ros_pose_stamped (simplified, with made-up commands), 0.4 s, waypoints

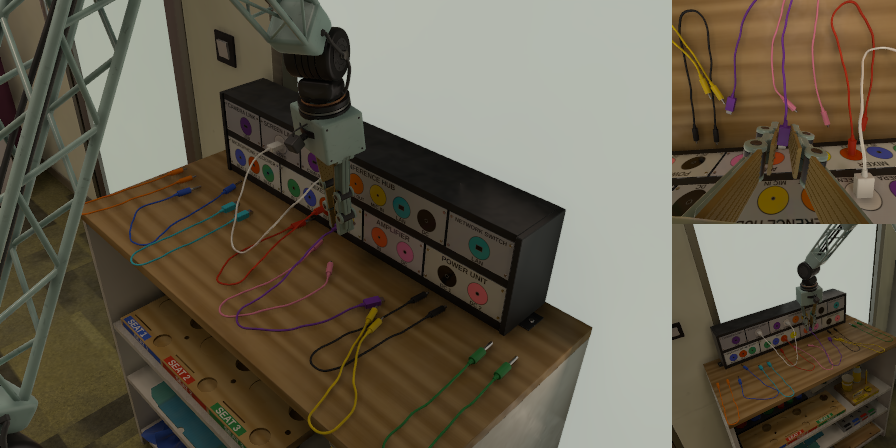R 216 -732 124, -3 -12 -99, 98 -22 -1, 16. Base. Camera -547 -4 817, 61 -57 -56, -69 -73 0
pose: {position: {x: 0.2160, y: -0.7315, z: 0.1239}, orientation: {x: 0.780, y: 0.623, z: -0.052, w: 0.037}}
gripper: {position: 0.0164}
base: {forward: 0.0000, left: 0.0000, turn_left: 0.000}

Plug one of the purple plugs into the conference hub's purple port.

pose: {position: {x: 0.2991, y: -0.7468, z: 0.2019}, orientation: {x: 0.744, y: 0.666, z: -0.045, w: 0.038}}
gripper: {position: 0.0000}
base: {forward: 0.0000, left: 0.0001, turn_left: 0.000}
